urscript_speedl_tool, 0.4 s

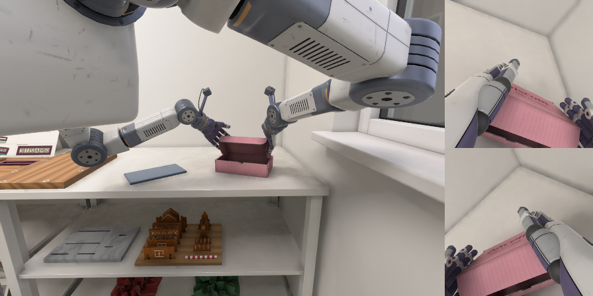R 101 165 801, -72 48 50, 67 30 68, 30, tips 56 104 74, 26 143 97, 5 153 102, -19 147 94, -40 120 89. L 47 165 821, 87 48 -9, 6 -30 -95, 29, tips 55 -104 74, 27 -144 97, 4 -153 102, -19 -149 92, -40 -122 86. Base. Camera 305, 0 24 97, 100 1 0

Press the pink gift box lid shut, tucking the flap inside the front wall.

speedl(in_tool([-0.039, -0.026, -0.030, 0.08, -0.53, -0.33]), a=5) # right
rq_move(177) # right
set_thumb([0.000, 0.000, 0.000]) # right
set_index([0.000, 0.000, 0.000]) # right
set_middle([0.000, 0.000, 0.000]) # right
set_ring([0.002, -0.002, 0.003]) # right
set_little([0.000, 0.000, 0.000]) # right
speedl(in_tool([-0.046, 0.010, 0.015, -0.07, -0.58, 0.34]), a=5) # left
rq_move(177) # left
set_thumb([0.000, 0.000, 0.000]) # left
set_index([0.000, 0.000, 0.000]) # left
set_middle([0.000, 0.000, 0.000]) # left
set_ring([0.004, 0.006, 0.006]) # left
set_little([0.002, -0.001, 0.000]) # left
set_base([0.000, 0.000, 0.000])
